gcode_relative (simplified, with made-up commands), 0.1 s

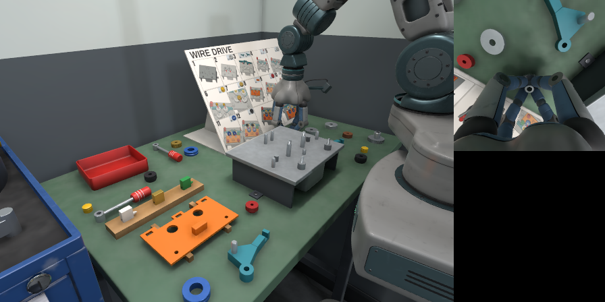R 439 -219 29, 0 0 -100, 27 96 0, 16, tips 0 -18 158, 18 0 158, 0 18 158, -18 0 157. Base. Camera 133 524 364, 52 -72 -45, -82 -58 -1

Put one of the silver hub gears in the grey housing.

G91 G1 X0.0 Y0.0 Z0.0 A0.0 B0.0 C0.0 S0.8
M100 (thumb) 0.0 4.6 -1.6
M100 (index) -6.4 0.0 -2.7
M100 (middle) 0.0 -6.3 -2.7
M100 (ring) 6.4 0.0 -2.7
